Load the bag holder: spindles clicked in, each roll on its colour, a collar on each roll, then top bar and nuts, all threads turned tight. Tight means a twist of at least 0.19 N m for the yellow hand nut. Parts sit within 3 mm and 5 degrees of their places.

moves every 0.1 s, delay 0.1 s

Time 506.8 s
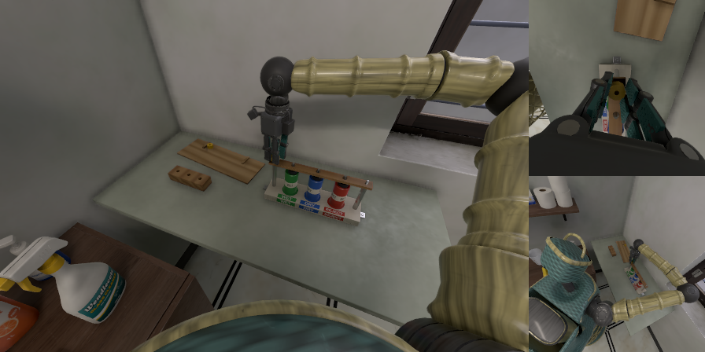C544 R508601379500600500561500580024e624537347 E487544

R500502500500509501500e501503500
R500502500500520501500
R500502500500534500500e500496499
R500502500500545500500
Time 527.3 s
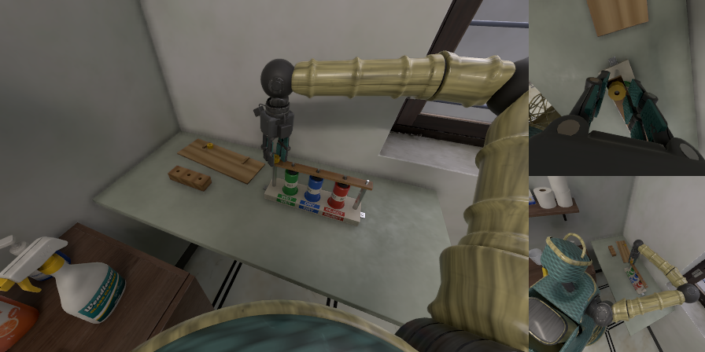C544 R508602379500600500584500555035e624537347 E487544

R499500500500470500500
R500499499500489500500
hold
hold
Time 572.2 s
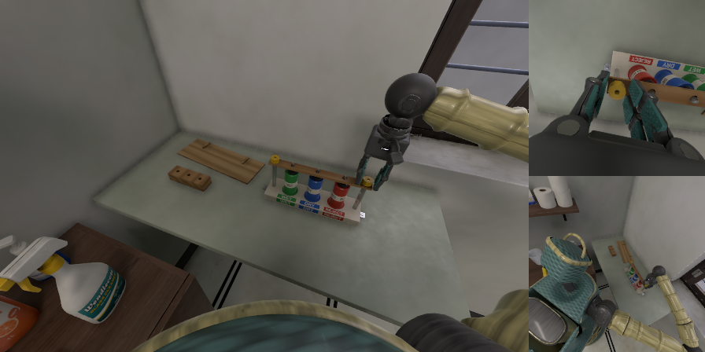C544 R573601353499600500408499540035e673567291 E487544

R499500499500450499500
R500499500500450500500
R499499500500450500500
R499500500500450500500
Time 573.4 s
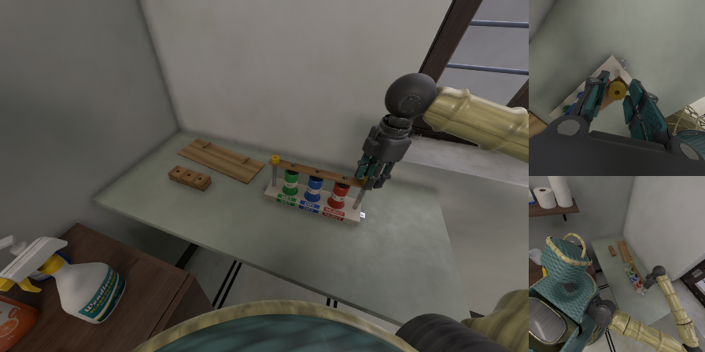C544 R573601353500600500527500404035e673567291 E487544

R500499500500450500500
R500500500500450500500e500503501
R499500500500450499500
R499500499500450499500
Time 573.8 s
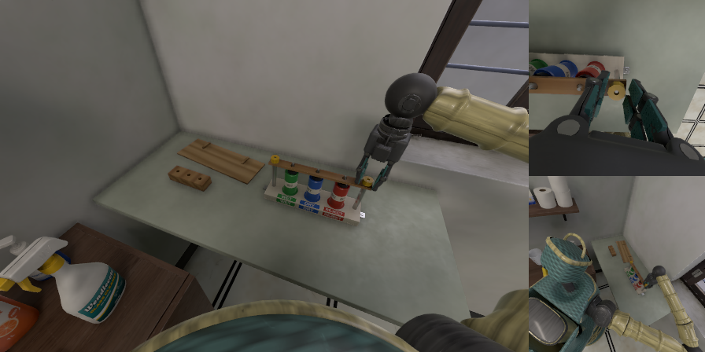C544 R573601353500600500586501448035e673568291 E487544

R499499500500449500500
R499499500500449500500
R499500500500450500500
R499500499500454500500
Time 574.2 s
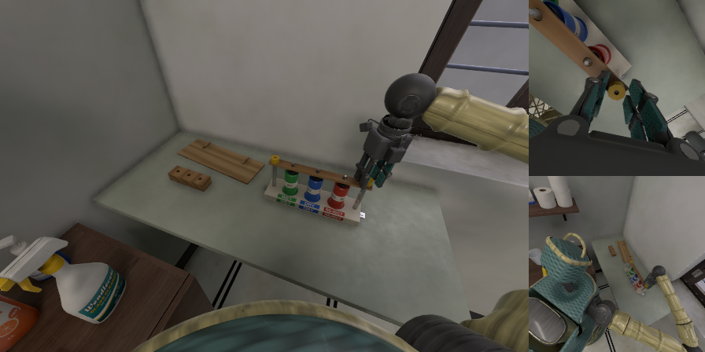C544 R573601353500600500598500522035e673568292 E487544

R500500499500471500500
hold
hold
R499499500500500500500
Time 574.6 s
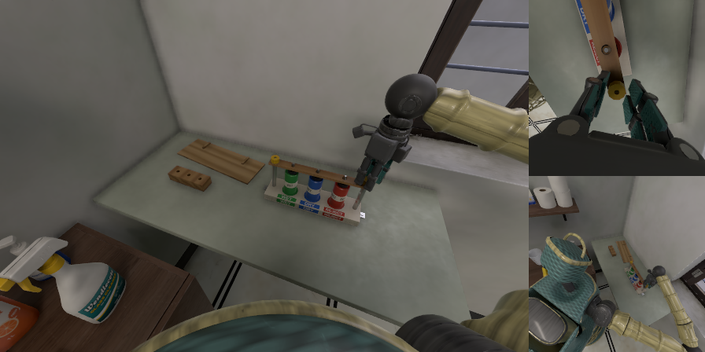C544 R573602353499600500579500562035e673568291 E487544

hold
R499499500500501499485
R499500500500509499500
R499500500500518500500
R500500500500532501500
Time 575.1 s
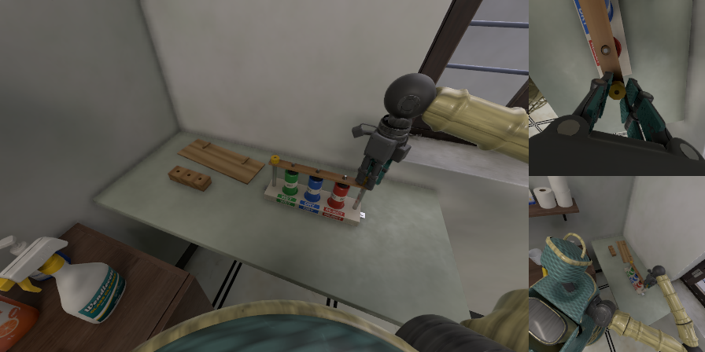C544 R573601353500600500582500558024e673568292 E487544

R500500500500544501500
R500500500500549500500
R500500500500550500500
R500500500500550501500
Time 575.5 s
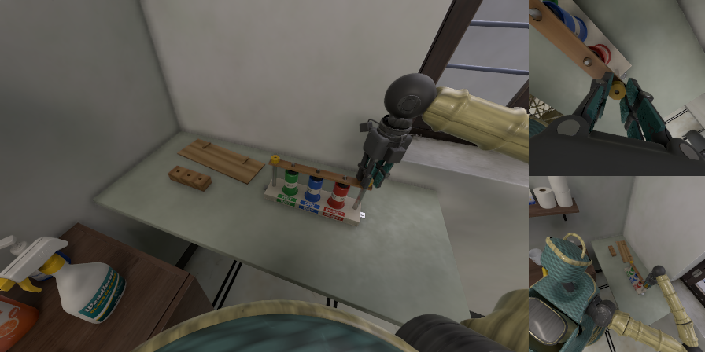C544 R573601353500600500600500502024e673568292 E487544

R500500500501550501500
R500500500501550500500
R500500500501550501500
R500500500501551501500
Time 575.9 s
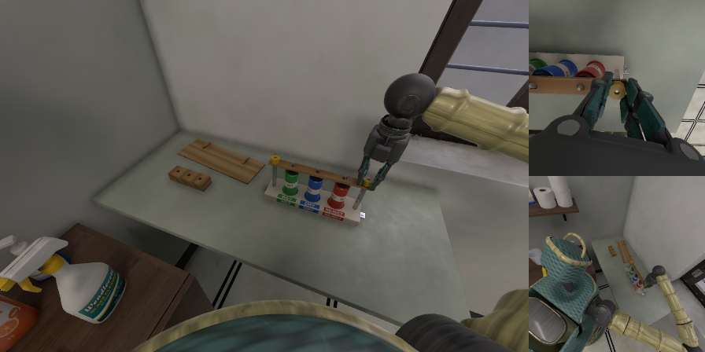C544 R573602353500600500575500433024e673567292 E487544

R500500500501551500500e500503501
R500500500501550500500
R500500500501550501500
R500500500501550500500
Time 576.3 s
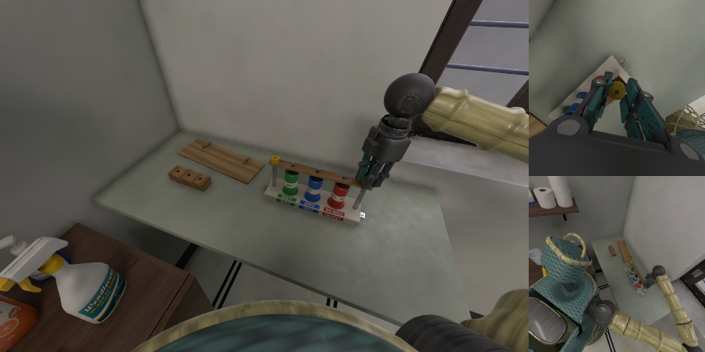C544 R573601353500600500508500400024e673568292 E487544

R500500500501550500500
R500500500501550500500
R500500500501550500500
R500500500501550500500
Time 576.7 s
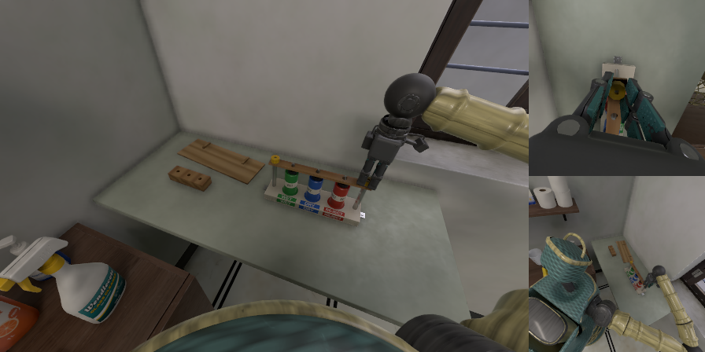C544 R573602353500600500431500428024e673568292 E487544

R500500500501550500500
R500500500501550500500
R500500500501550500500
R500500500501550500500
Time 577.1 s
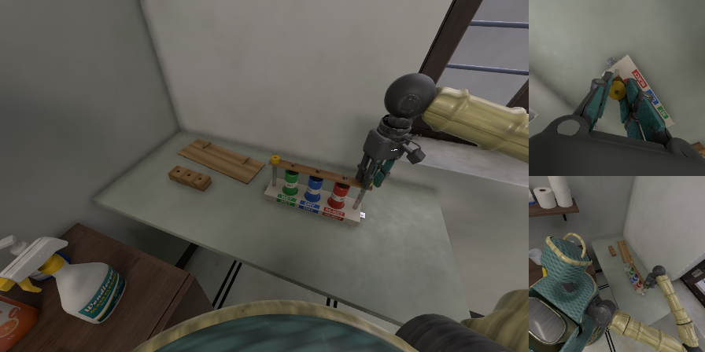C544 R573602353500600500401499485024e673567292 E487544

R500500500501550500500
R500500500501551500500
R500500500501551500500
R500500500501550500500
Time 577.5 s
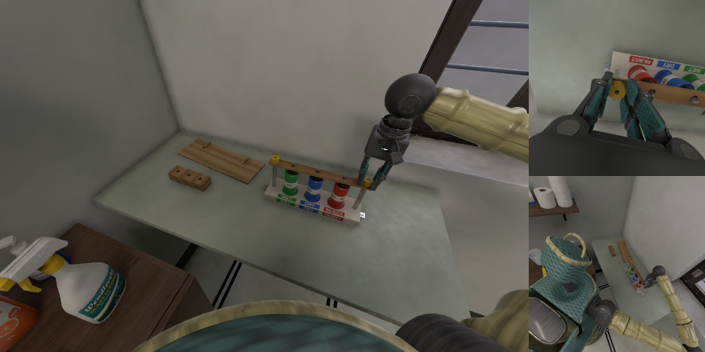C544 R573602353499600500424500565024e673567291 E487544

R500500500500550500500
R500500500500550500500e500502501
R500500500500547500500
R500500500500529500500
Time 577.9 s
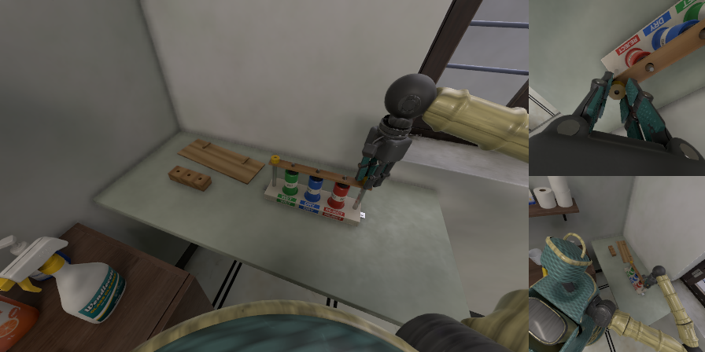C544 R573602353500600500479500598024e673568291 E487544

R500500500500510500500
hold
hold
R500500500500492500511
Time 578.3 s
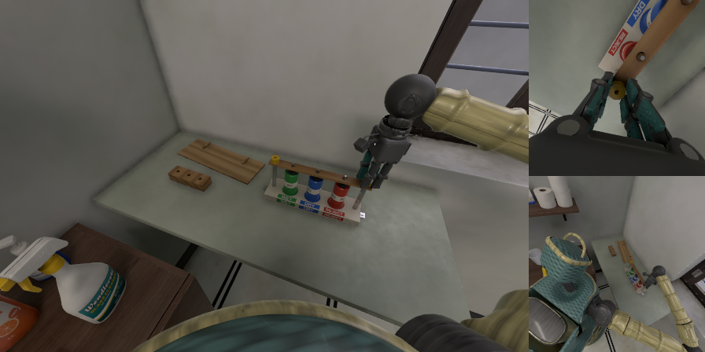C544 R573602353500600500505500600024e673568291 E487544

R500500500500481500500
R499500500500467500500
R499499500500456499500
R499499499500451499500
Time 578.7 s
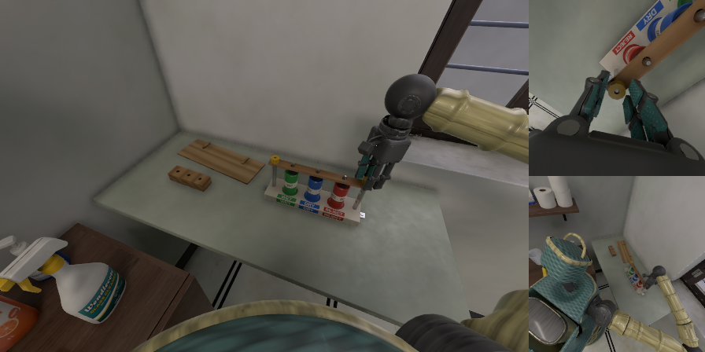C544 R573602353499600500478500598035e673568291 E487544

R499500499500450500500
R499500500500450500500
R500499500500450500500
R499499500500450500500
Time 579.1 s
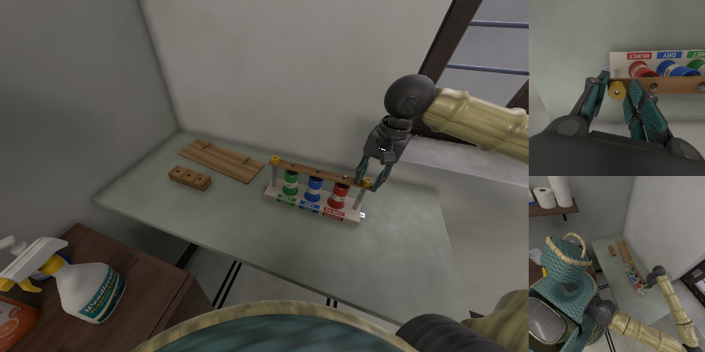C544 R573602353500600500418500557035e673567291 E487544

R499500500500450500500
R499500500500449499500
R500500499500449499500
R500500499500450500500
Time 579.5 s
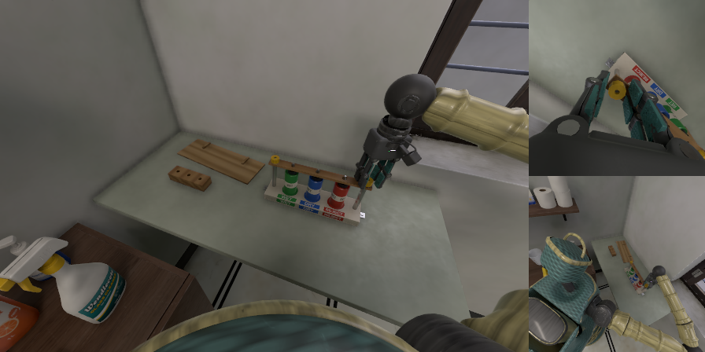C544 R573602353500600500401500485035e673567292 E487544

R499500500500450500500
R499499500500450500500e500503502
R499499500500450499500
R500500499500449499500
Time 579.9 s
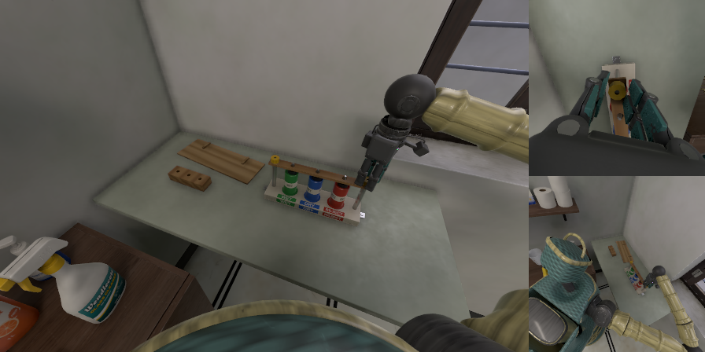C544 R573602353500600500445500417035e673568292 E487544

R499499500500449500500
R499500500500450500500
R499500500500450500500
R500499499500450500500
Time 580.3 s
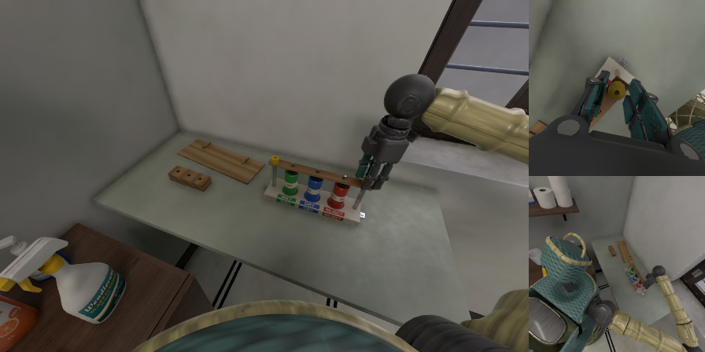C544 R573602353500600500509500400035e673568292 E487544

R500499499500450500500
R499500500500450500500
R499500500500450499500
R499500500500450499500
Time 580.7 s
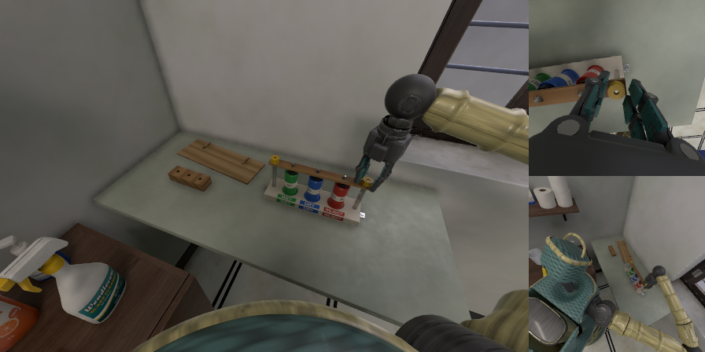C544 R573602353499600500575501433035e673568291 E487544

R499500500500450500500
R500499500500450500500
R500499499500450500500
R499500499500450500500
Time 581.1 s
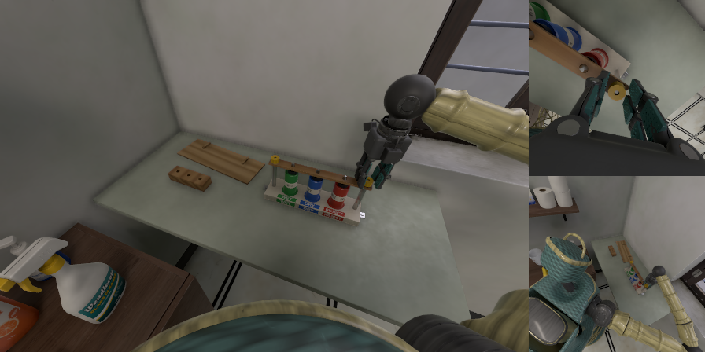C544 R573602353500600500600500503035e673568292 E487544

R499500500500453500500
R499499500500471500500
R499499500500490500500
hold
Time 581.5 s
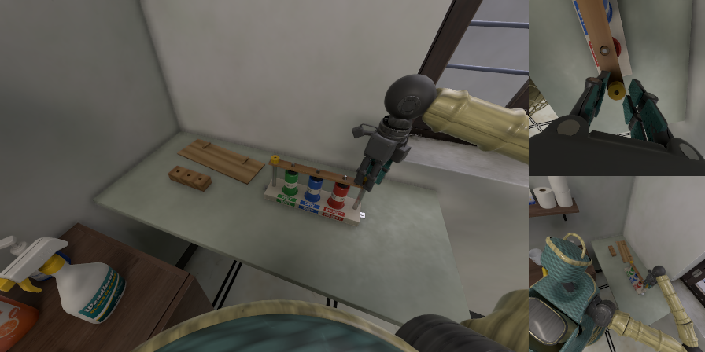C544 R573602353499600500580500561035e673568291 E487544

hold
R500500500500508500485
R500500500500519500500
R500500499500533500500
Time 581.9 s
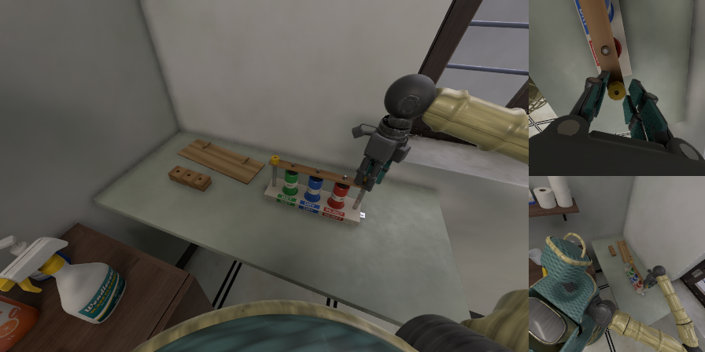C544 R573602353499600500581500558032e673568291 E487544

R500499500500544500500
R500499500500549500500
R500499500500550500500
R499499500500550500500
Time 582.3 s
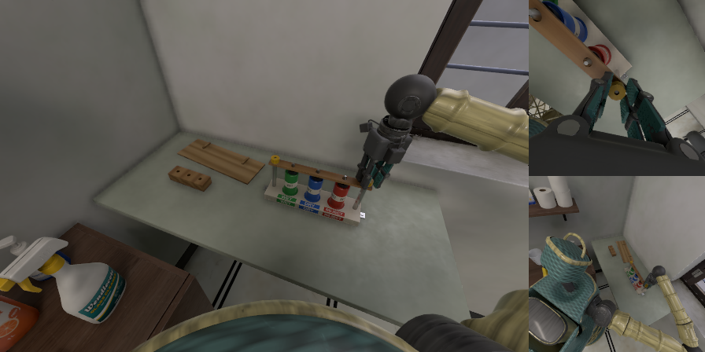C544 R573602353499600500600501502025e673568291 E487544

R499499500500550500500e501503501
R499499500500550500500
R499499500500550500500
R499499500500550500500
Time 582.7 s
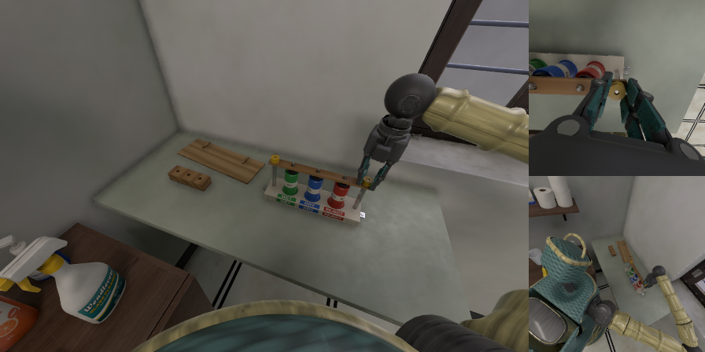C544 R573602353500600500575500433025e673568292 E487544

R499499500500551500500
R499499500500551500500
R499499500500550500500
R499499500500550500500
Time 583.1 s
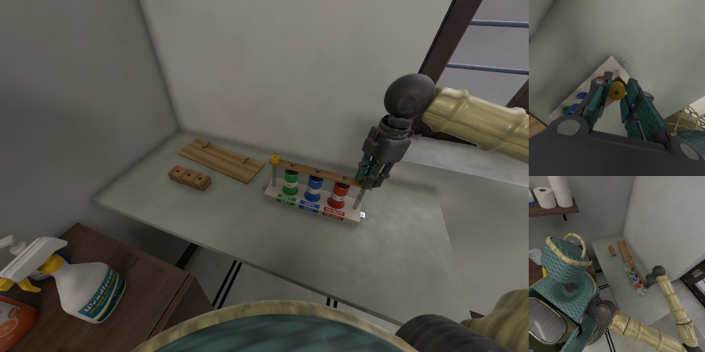C544 R573602353500600500508500400025e673568292 E487544

R499499500501550501500
R499499500501550501500
R499499500500550500500
R499499500500550500500
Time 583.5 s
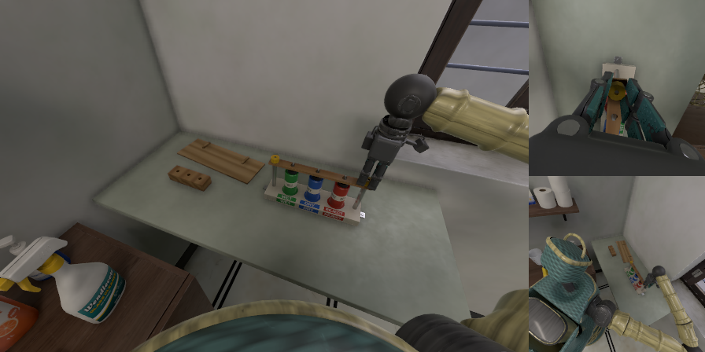C544 R573602353500600500438500422025e673567291 E487544

R499499500500550500500
R500499500500550500500
R500499500501551500500
R500499500501551500500
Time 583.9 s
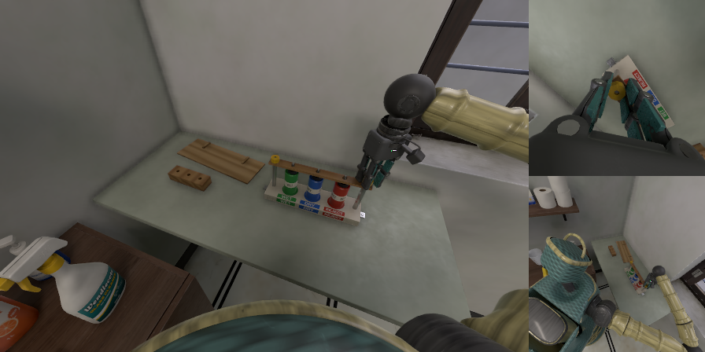C544 R573602353500600500401500485025e673567292 E487544

R500499500501550501500
R500499500501550501500
R500499500501550501500
R500499500501550500500
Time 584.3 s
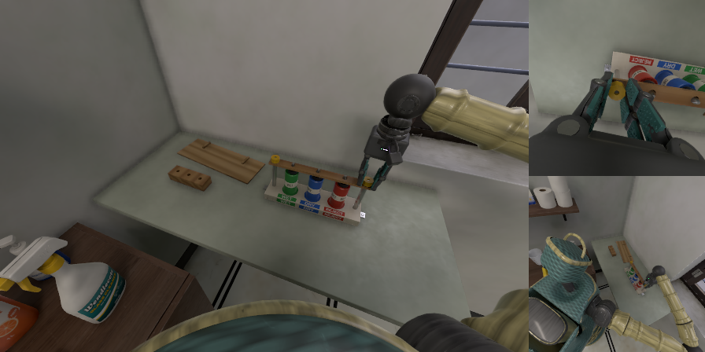C544 R573602353500600500418500557025e673567291 E487544

R500499500501550500500e501505501
R500499500501550500500
R500499500501552500500
R500499500501533500500
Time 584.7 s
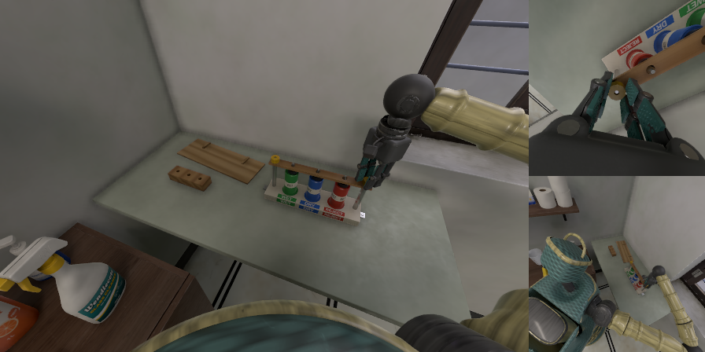C544 R573602353500600499476501597025e673568292 E487544

R500499500501511500500
hold
hold
R500499500501491500510
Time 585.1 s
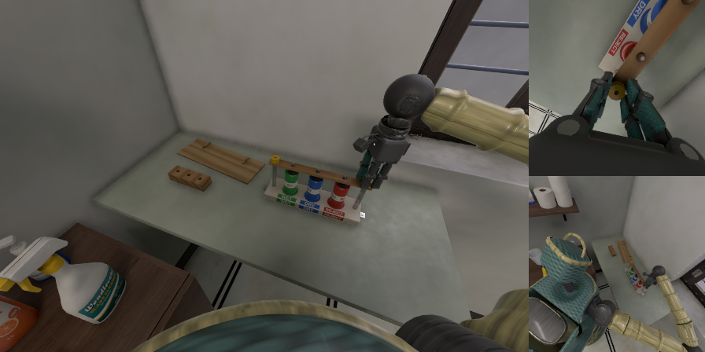C544 R573602353500600499506501600025e673568292 E487544

R500499500501481500500
R500500499501468500500
R499500499500457500500
R499500500500452499500
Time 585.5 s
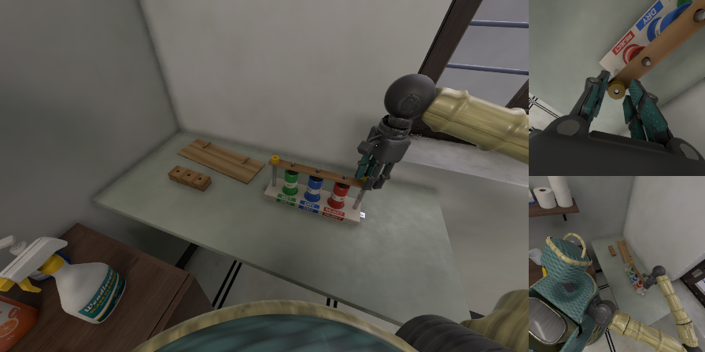C544 R573602353500600500479500598035e673568291 E487544

R499500500500452499500
R499499500500452500500
R500499500500451500500
R500499499500451500500
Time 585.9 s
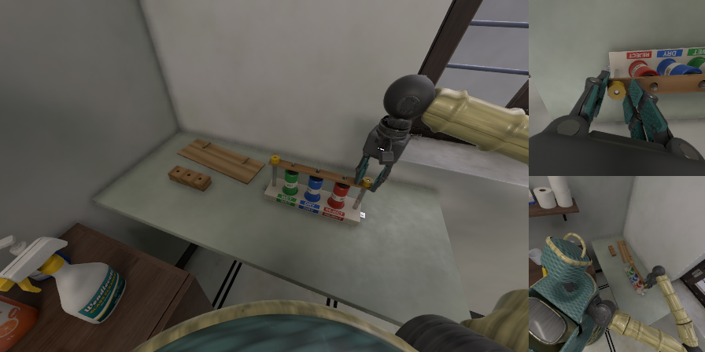C544 R573602353500600500420500559035e673568292 E487544

R499500499500451500500
R499500500500451500500
R499500500500452499500
R499499500500452499500
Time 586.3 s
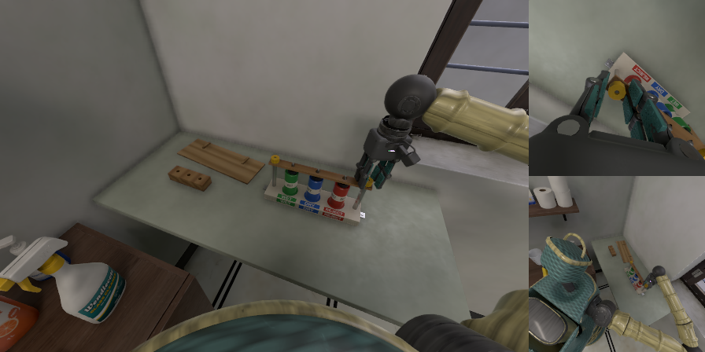C544 R573602353499600500401499490035e673568291 E487544

R499499500500451500500
R500500499500451500500
R500500499500455500500
R500500500500472500500
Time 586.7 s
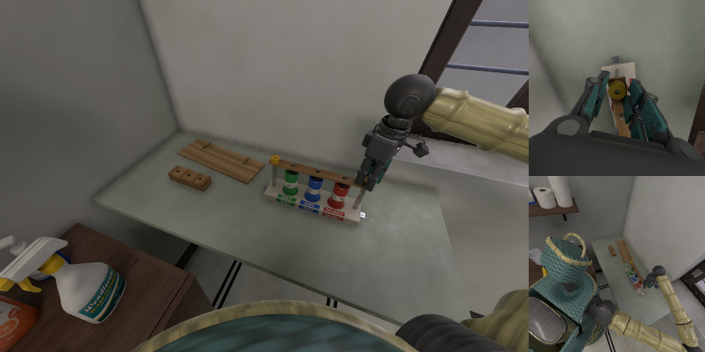C544 R573602353500600500433500426035e673568291 E487544

R499499500500490500500
hold
hold
hold
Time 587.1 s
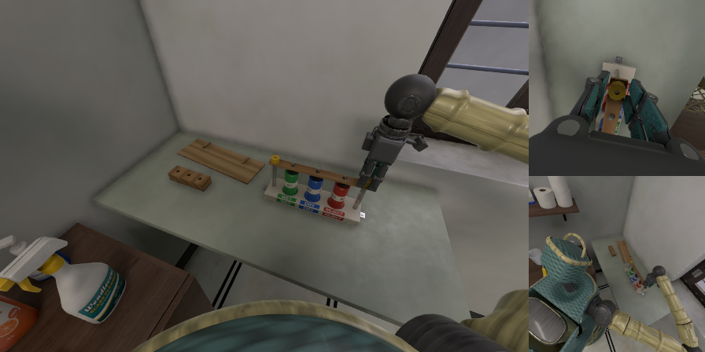C544 R573602353499600500453500412035e673568291 E487544

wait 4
R499500500500508500480
R499500500500518500500
R499499500500532500500
R499499500500543500500
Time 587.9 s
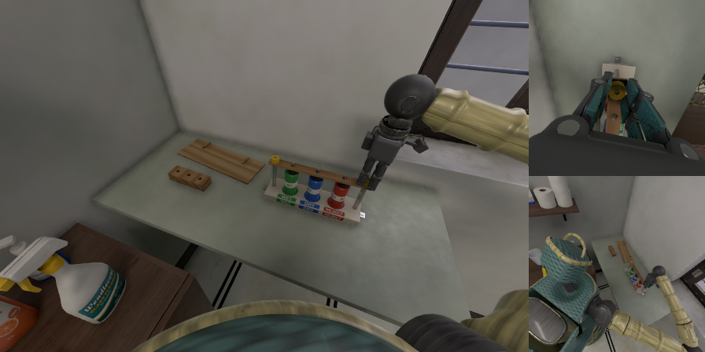C544 R573602353499600500442500418024e673568291 E487544

R499499500500548500500
R499499500500549500500
R499499500500549500500
R499499500500549500500
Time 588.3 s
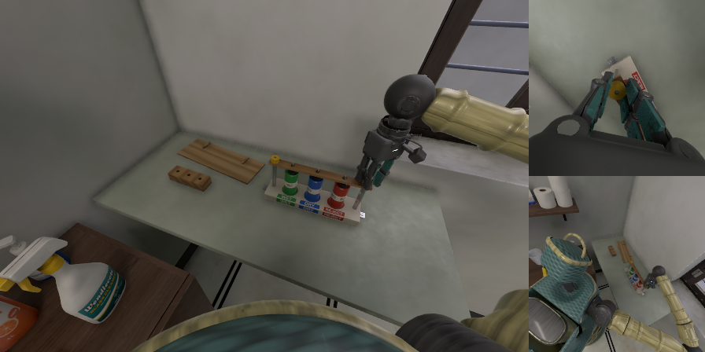C544 R573602353500600500404500473024e673567291 E487544

R499499500500550500500
R499499500500550500500
R499499500500550500500e500503502
R499499500501548500500
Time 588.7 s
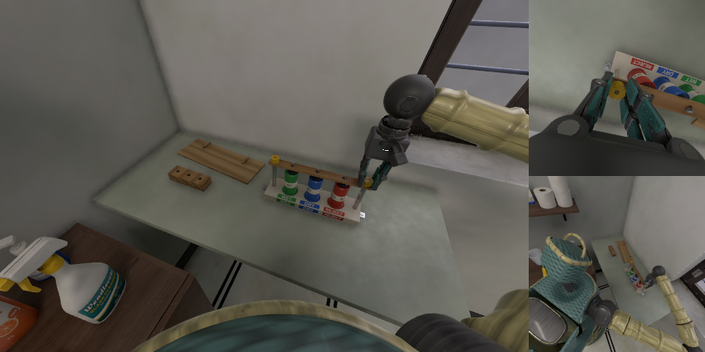C544 R573602353500600500410500544024e673567291 E487544

R499499500501534500500
hold
R499499500500506501500
hold
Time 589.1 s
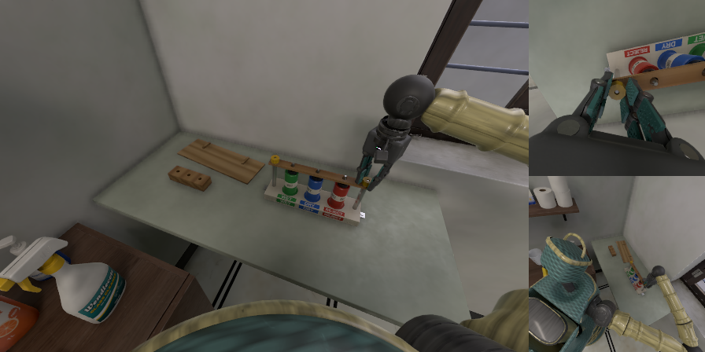C544 R573602353500600500436500577024e673568292 E487544

R499499500500502500515
hold
hold
hold
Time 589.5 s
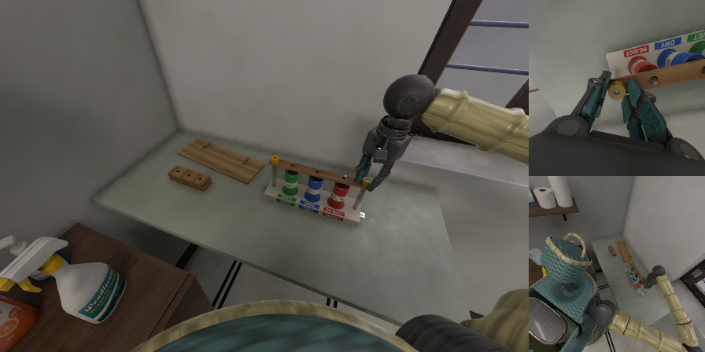C544 R573602353500600500438500579039e673568292 E487544

R499498500
R499489499
R499477499
R499464499
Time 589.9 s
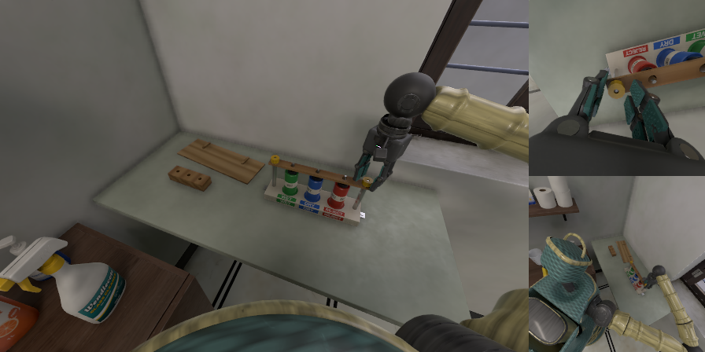C544 R573600353500600500439500579039e673567292 E487544

R499457500
R499463500500500500500
R499474500
R500486499
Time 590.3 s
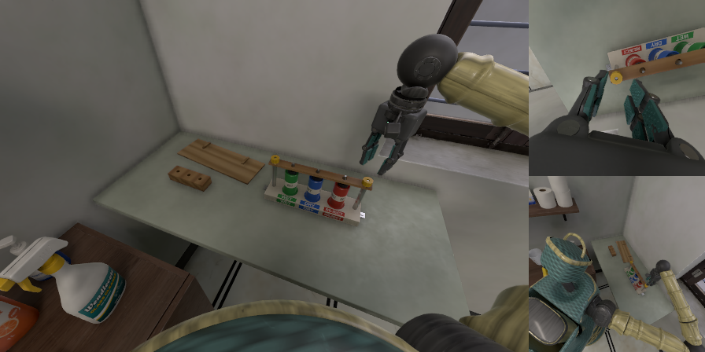C544 R573583353500600500439500579039e671561295 E487544

hold
hold
hold
hold
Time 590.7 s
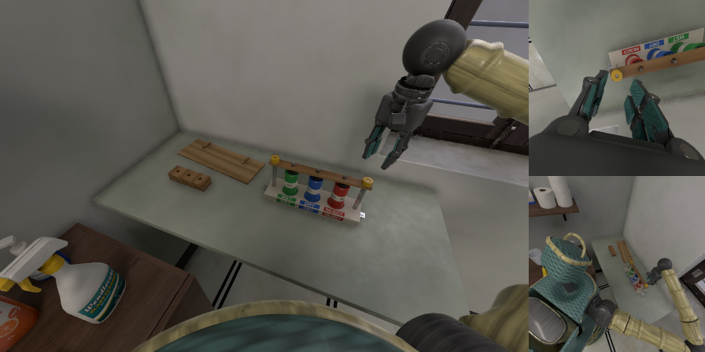C544 R573581353500600500439500579039e671561295 E487544

hold
hold
hold
hold
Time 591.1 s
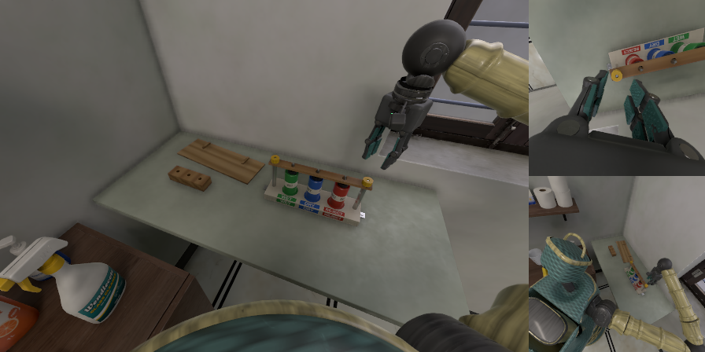C544 R573581353500600500439500579039e671561295 E487544

hold
hold
hold
hold
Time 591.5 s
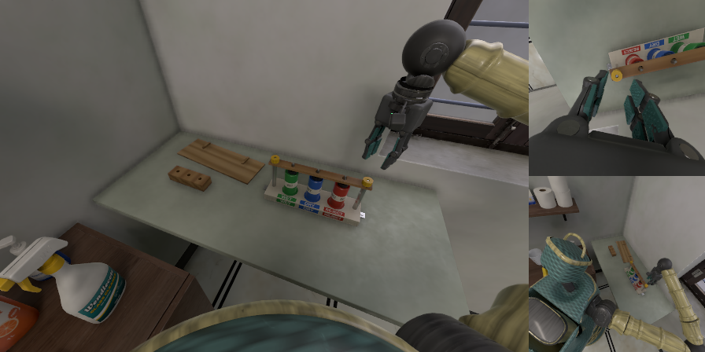C544 R573581353500600500439500579039e671561295 E487544

done
